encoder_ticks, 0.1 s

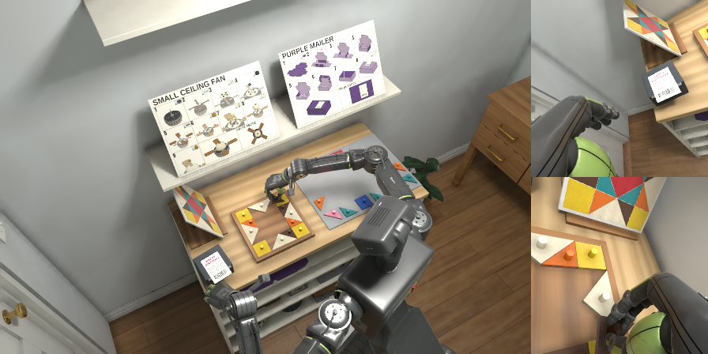R joints 89 34 -94 84 76 -51 23, 595 -98 899, -1 -1 -100, 84 54 -1, 6, tips 15 36 124, 24 57 126, 6 57 126, -10 42 59, -22 40 53. L joints 89 99 -44 125 99 -93 28, 310 399 1123, -1 -1 -100, -100 0 1, 96, tips 15 12 123, 21 -106 124, 4 -106 125, -13 -107 122, -28 -104 102. Torso joints 372. Base. Camera -173 638 2400, 46 -41 -79, -72 -70 -5
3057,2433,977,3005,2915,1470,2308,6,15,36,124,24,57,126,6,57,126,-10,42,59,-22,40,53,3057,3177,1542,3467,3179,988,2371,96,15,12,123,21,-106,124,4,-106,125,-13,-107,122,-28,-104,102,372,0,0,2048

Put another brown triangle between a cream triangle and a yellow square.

3035,2332,1007,2884,2990,1480,2143,0,16,43,123,23,54,125,6,53,124,-10,42,59,-21,40,54,3058,3178,1543,3468,3180,988,2371,96,15,12,123,21,-106,124,4,-106,125,-13,-107,122,-28,-104,102,372,0,0,2048
